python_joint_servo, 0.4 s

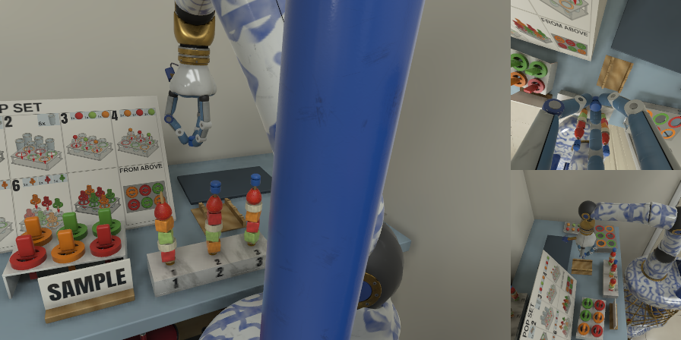R joints -57 23 -65 93 23 78 92, 487 65 212, 0 4 -100, -23 -97 -4, 13, tips 0 -15 147, 12 7 147, -13 7 147. Torso joints 474. Base. Camera -178 248 438, 82 -41 -40, -43 -90 5
arm.servo_j([-0.999, 0.398, -1.142, 1.625, 0.410, 1.362, 1.606])
arm.gripper.move(0.013)
arm.move_thumb(0.000, -0.015, 0.147)
arm.move_index(0.012, 0.007, 0.147)
arm.move_middle(-0.013, 0.007, 0.147)
torso.move(0.474)
base.move(0.000, 0.000, 0.000)

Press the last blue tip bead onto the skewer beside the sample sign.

arm.servo_j([-1.567, 0.008, -1.242, 1.837, 0.021, 1.304, 2.077])
arm.gripper.move(0.000)
arm.move_thumb(0.000, -0.011, 0.145)
arm.move_index(0.006, 0.003, 0.144)
arm.move_middle(-0.008, 0.004, 0.144)
